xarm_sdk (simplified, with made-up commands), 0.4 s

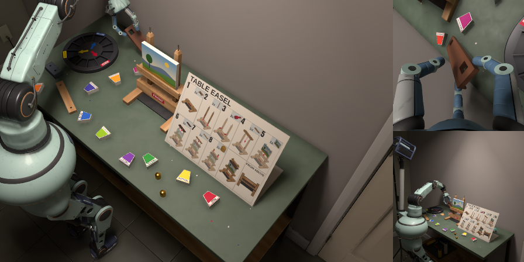R 612 166 126, 1 -60 -80, 0 80 -60, 62, tips 0 -38 147, 34 19 147, -34 19 147. Base. Camera -228 -971 1304, 43 39 -81, 67 -74 0
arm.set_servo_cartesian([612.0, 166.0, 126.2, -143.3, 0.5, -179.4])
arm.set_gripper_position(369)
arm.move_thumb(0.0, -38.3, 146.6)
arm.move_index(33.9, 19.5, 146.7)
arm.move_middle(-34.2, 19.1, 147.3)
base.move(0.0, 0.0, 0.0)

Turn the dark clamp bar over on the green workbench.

arm.set_servo_cartesian([612.0, 199.0, 62.4, -151.5, 1.1, -179.6])
arm.set_gripper_position(278)
arm.move_thumb(0.0, -38.1, 146.7)
arm.move_index(26.0, 18.5, 145.7)
arm.move_middle(-26.2, 19.1, 145.3)
base.move(0.0, -0.1, 0.0)
